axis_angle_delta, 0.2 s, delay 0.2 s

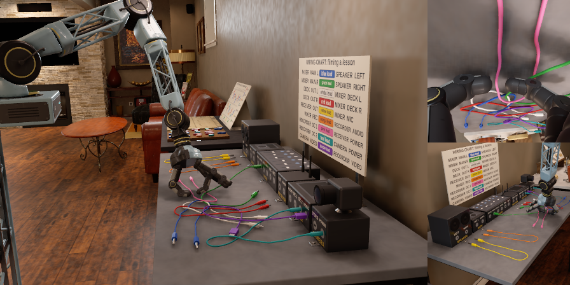R 602 -108 11, 8 -43 -90, 99 -8 12, 17, tips 0 -21 158, 30 125 157, 0 19 160, -30 125 157. Camera 285 -1398 469, 29 94 -20, 95 -30 -3

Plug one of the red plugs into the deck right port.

position: 0.0 0.0 -0.5; rotation: 0.40 -0.40 0.83 0.2; gripper: 1.8; thumb: 0.0 0.0 0.0; middle: 0.0 0.1 0.0
